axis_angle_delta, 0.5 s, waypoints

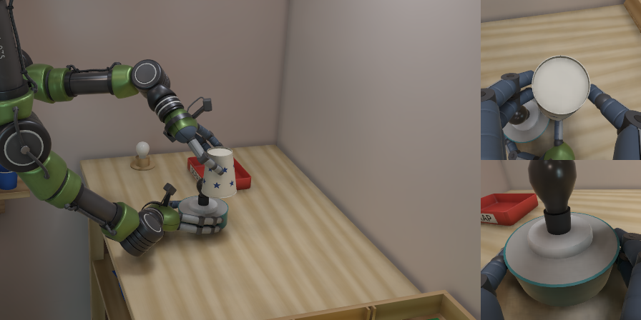R 545 -86 25, 94 27 -23, 27 -96 0, 112, tips 0 -64 145, 12 65 147, -12 65 147. L 551 -164 194, 64 -29 -71, -42 -91 0, 57, tips 0 37 145, 12 -37 146, -12 -38 147. Base. Camera -68 -1469 835, 42 81 -40, 90 -44 6

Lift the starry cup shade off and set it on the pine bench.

right position: 0.0 -0.1 -0.1; rotation: 0.70 0.66 0.27 0.1; gripper: 9.7; thumb: 0.0 3.7 0.0; index: 0.0 -2.9 0.2; middle: 0.0 -2.9 0.2
left position: -0.2 -9.5 -8.5; rotation: -0.04 -0.05 -1.00 7.3; gripper: 5.5; thumb: 0.0 -0.1 0.0; index: 0.0 0.1 0.0; middle: 0.0 0.1 0.0
base: 0.0 0.0 0.0
